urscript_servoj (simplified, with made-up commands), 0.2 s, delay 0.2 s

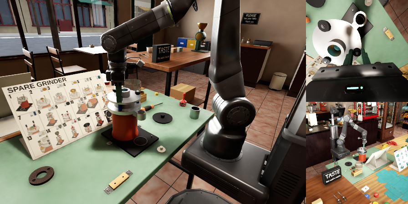R joints -37 24 93 0 63 169, 443 207 229, 0 -1 -100, -74 67 0, 24. Torso joints 407. Base. Camera -53 606 515, 56 -71 -43, -77 -64 5
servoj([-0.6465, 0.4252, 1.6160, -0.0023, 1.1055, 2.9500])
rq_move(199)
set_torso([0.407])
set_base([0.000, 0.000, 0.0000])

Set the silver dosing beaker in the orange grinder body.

servoj([-0.6461, 0.4231, 1.6160, -0.0018, 1.1070, 2.9535])
rq_move(159)
set_base([0.000, 0.000, 0.0003])
